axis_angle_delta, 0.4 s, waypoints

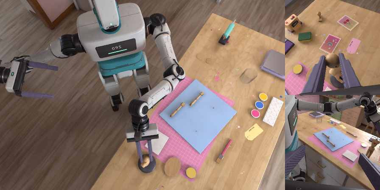R 282 -316 474, 21 89 -41, 97 -23 -1, 128. L 695 9 342, 66 -8 -75, -13 -99 -1, 30. Base. Camera 755 21 1208, -38 5 -92, 24 97 -5

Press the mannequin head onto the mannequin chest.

right position: 0.0 0.1 0.0
left position: 0.6 -0.7 -0.6; rotation: -0.29 -0.34 0.90 1.7; gripper: 2.0
base: 0.0 0.0 0.0
